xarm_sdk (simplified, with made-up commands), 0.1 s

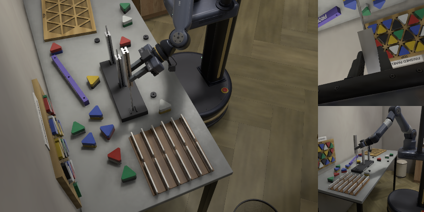R 516 451 260, 88 -1 -48, 1 100 -1, 30. Base. Camera 708 1216 1167, -21 -53 -82, -92 38 -1
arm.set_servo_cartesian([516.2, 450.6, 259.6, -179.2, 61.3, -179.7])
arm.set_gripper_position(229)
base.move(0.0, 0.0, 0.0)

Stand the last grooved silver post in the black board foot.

arm.set_servo_cartesian([515.7, 450.5, 213.5, -179.2, 61.4, -179.7])
arm.set_gripper_position(0)
